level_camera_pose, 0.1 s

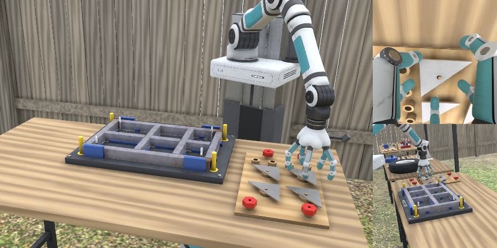R 423 568 1104, 0 100 0, -90 0 -43, 91, tips 0 -47 147, 70 -23 147, 31 42 147, -36 49 147, -45 -14 147. Base. Camera 597, 1 35 94, 100 -2 0
R606642526500600500410500457091t500500500i500500500m500500500r500500500l500500500 B500500500

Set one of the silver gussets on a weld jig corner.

R606643526500600500410500457091
